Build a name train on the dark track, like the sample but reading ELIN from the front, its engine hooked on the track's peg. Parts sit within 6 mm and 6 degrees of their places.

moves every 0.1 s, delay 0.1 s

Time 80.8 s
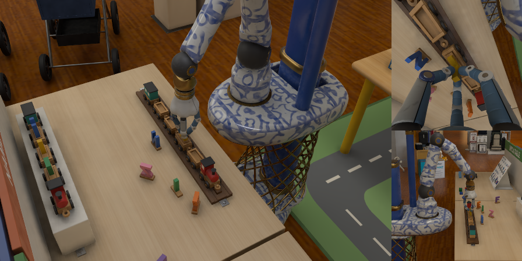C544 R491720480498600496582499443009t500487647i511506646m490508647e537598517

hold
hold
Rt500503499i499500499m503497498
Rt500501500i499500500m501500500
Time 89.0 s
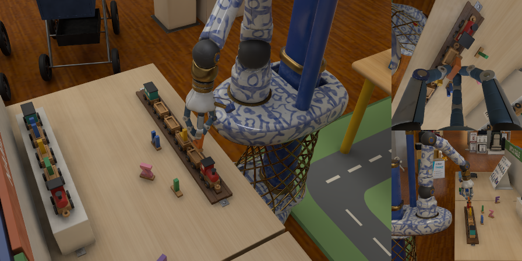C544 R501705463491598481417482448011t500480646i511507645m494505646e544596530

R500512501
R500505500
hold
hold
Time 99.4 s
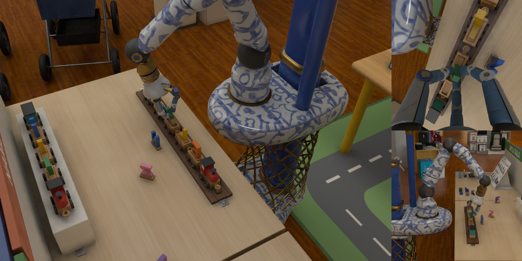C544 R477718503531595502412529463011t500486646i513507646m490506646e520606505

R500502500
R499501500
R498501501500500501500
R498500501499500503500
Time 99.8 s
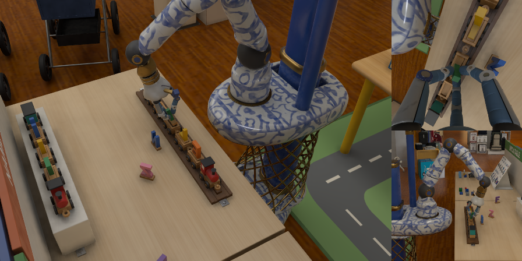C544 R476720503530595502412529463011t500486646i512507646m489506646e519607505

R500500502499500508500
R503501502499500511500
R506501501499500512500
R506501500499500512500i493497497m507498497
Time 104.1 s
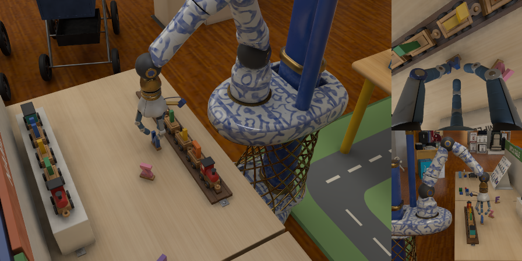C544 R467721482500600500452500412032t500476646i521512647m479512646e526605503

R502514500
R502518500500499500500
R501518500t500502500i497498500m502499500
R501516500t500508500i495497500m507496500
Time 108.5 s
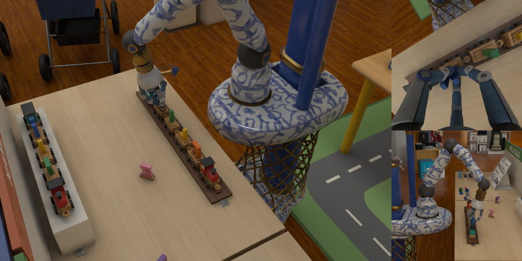C544 R468720519524597505453516413010t500485646i509505646m488507646e515606510

R497501501500500504500
R500501501499500507500
R503501501499500510500
R505501501499500512500
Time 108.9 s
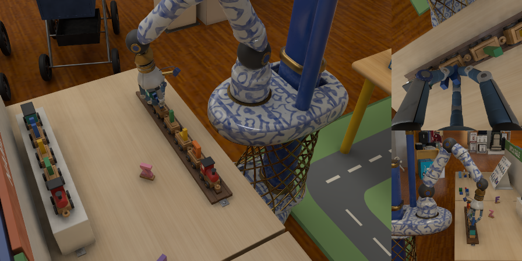C544 R467721519517598504452512413010t500486646i509505646m488507646e516605511

R506502501499500513500
R506502500498500511500
R505502500499500508500
R503502500500500504500
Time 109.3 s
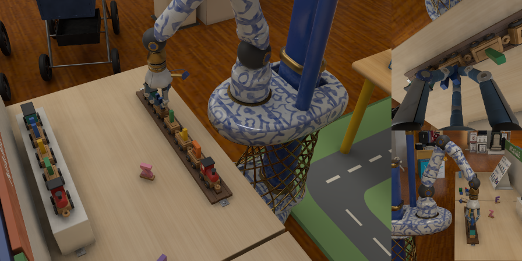C544 R469722519502600502451503413010t500486646i509505646m488507646e525601517

R502502500
hold
hold
hold
Rt500503499i499499499m503497498
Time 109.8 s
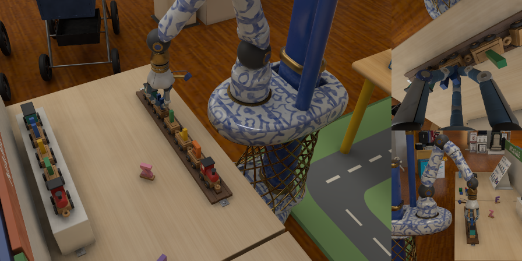C544 R470722519498600502451501413010t500486646i509505646m488507646e527600518

Rt500501500i499500500m501500500
Rt500499500i501501500m499500500
Rt500498500i502501500m499501500
Rt500498500i503501500m498501500
Rt500497500i503502500m497501500
Rt500494500i508504500m495503500
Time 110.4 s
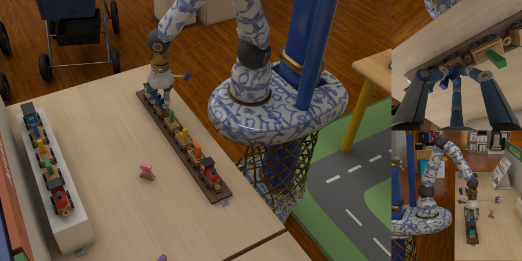C544 R470723519498600502451501413013t500484646i510506646m487508647e527600518

Rt500496500i507504500
hold
hold
Rm499500500
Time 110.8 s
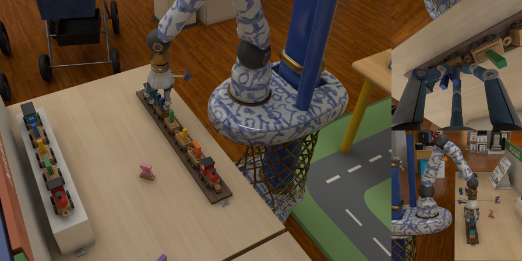C544 R470723519498600502451501413026t500479646i518510646m482511647e527600518

hold
hold
R500491500
R500479500
R499466503
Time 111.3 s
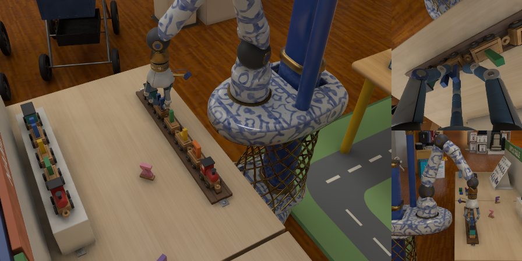C544 R470720519498600502451501413027t500478646i519511646m481511647e528600519

R498458508t500497500i503502500m498502500
R494458521500505500500t500491500i508504500m493504500
R491464536499511499500t500486500i512507500m488507500
R488472548499514499500t500483500i515509500m485508500
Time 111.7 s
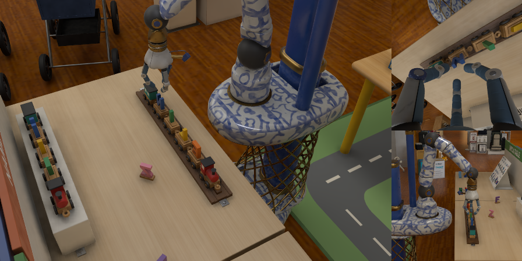C544 R469705523498600502448500414033t500475647i521512646m479512647e537596530

R486477554499516499500t500487500i512507500m487507500
R486482553500515499500
R488485547500513499500
R491488535500510500500
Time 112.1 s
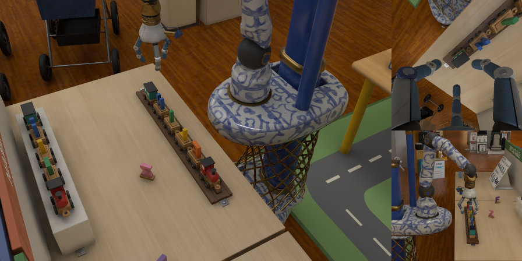C544 R463694547499600500430500429068t500458647i536521646m464521647e536596533

R494492524500507500500
R497496512
hold
hold
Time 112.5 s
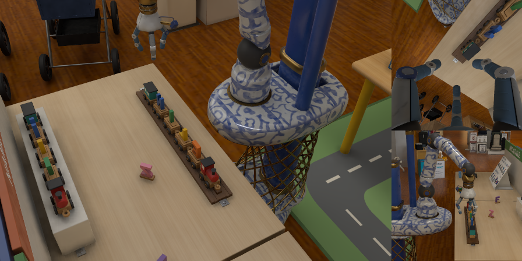C544 R461691556500600499424499435069t500457647i537521646m463521647e532597531

hold
hold
hold
hold
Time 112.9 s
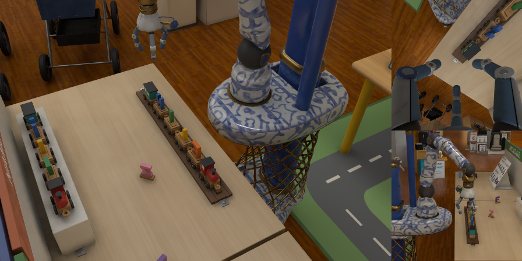C544 R461691556500600500424500435069t500457647i537521646m463521647e532597531

hold
hold
hold
hold
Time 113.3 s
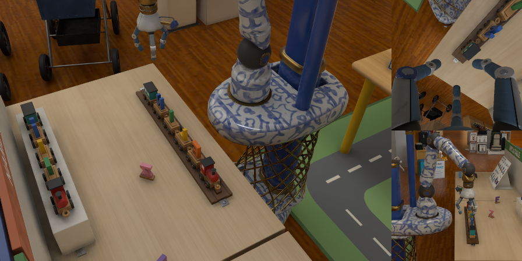C544 R461691556500600500424500435069t500457647i537521646m463521647e532597531

hold
hold
hold
hold
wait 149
done
